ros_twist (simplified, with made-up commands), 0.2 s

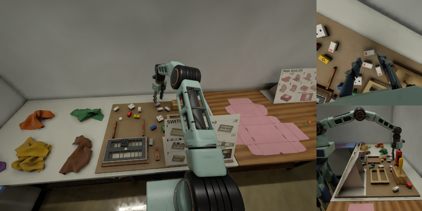R 710 73 106, 6 5 -100, 65 -76 0, 58. Base. Camera 0 129 780, 69 -5 -73, -8 -100 0

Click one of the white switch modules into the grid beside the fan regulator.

twist: {linear: {x: 0.003, y: -0.005, z: -0.010}, angular: {x: 0.01, y: 0.00, z: 0.02}}
gripper: {position: 0.058}
cmd_vel: {linear: {x: 0.000, y: 0.000}, angular: {z: 0.00}}
